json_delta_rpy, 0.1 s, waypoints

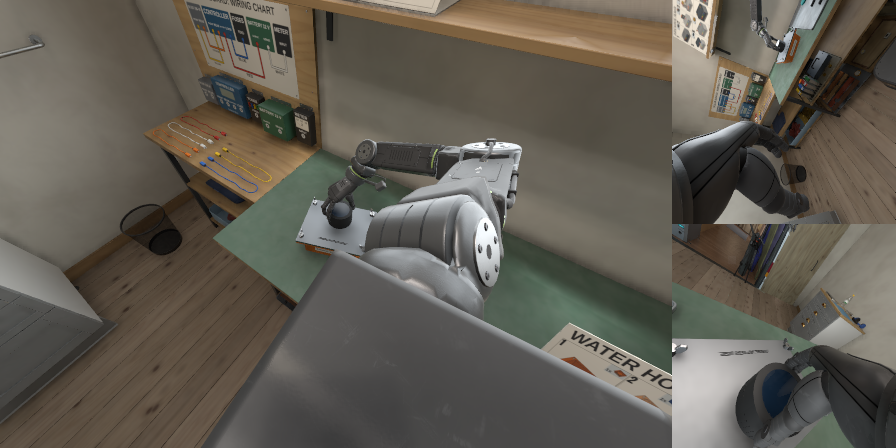R 325 -498 937, -1 2 -100, 61 79 1, 73, tips 12 -5 105, 20 81 106, 5 81 105, -8 34 51, -18 33 46. L 497 401 1091, 42 3 -91, -9 100 0, 56, tips 13 -5 105, 20 -74 106, 5 -74 106, -8 -34 55, -18 -33 50. Base. Head -60 53. Camera 89 -64 1532, 30 -52 -80, -87 -50 0

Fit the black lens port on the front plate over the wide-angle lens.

{"right": {"position": {"x": -0.2, "y": -0.5, "z": 0.0}, "rotation": {"roll": 0.0, "pitch": -0.1, "yaw": -18.4}, "grip": 0.72, "thumb": {"thumb_x": 0.7, "thumb_y": 24.9, "thumb_z": 1.9}, "index": {"index_x": -1.1, "index_y": -12.0, "index_z": 1.2}, "middle": {"middle_x": -0.1, "middle_y": -14.6, "middle_z": -1.0}, "ring": {"ring_x": -0.1, "ring_y": 0.1, "ring_z": -1.1}, "little": {"little_x": 0.1, "little_y": 0.2, "little_z": -0.7}}, "left": {"position": {"x": 0.3, "y": -0.2, "z": -0.1}, "thumb": {"thumb_x": 0.0, "thumb_y": -0.3, "thumb_z": 0.0}, "index": {"index_x": 0.0, "index_y": -0.2, "index_z": 0.0}, "middle": {"middle_x": 0.0, "middle_y": -0.2, "middle_z": 0.0}, "ring": {"ring_x": 0.0, "ring_y": 0.0, "ring_z": -0.3}, "little": {"little_x": 0.2, "little_y": 0.0, "little_z": 0.1}}, "base": {"forward": 0.3, "left": -0.1, "turn_left": 0.0}, "head": {"pan": 0.4, "tilt": 0.0}}
